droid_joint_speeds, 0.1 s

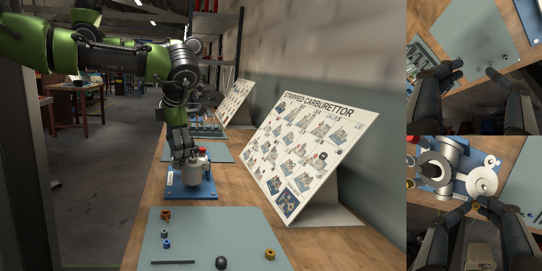R joints -19 -10 96 38 -86 80, 373 -54 98, 11 0 -99, 41 -91 4, 8, tips 0 -13 145, 12 12 147, -12 13 146. L joints 5 -8 104 20 -113 51, 396 238 145, 15 18 -97, -62 -75 -24, 40, tips 0 29 146, 12 -28 146, -12 -28 146. Torso joints 826. Base. Camera 388 -641 331, 8 96 -28, 100 -7 6

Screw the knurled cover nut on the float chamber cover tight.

[-0.15, -0.29, 0.20, -0.16, 1.29, 1.49, 1.00, 0.000, 0.000, 0.000, 0.000, 0.000, 0.000, 0.000, 0.000, 0.000, 0.00, 0.00, 0.00, 0.00, 0.00, 0.00, 0.68, 0.000, 0.000, 0.000, 0.000, 0.000, 0.000, 0.000, 0.000, 0.000, 0.000, 0.000, 0.000, 0.00]
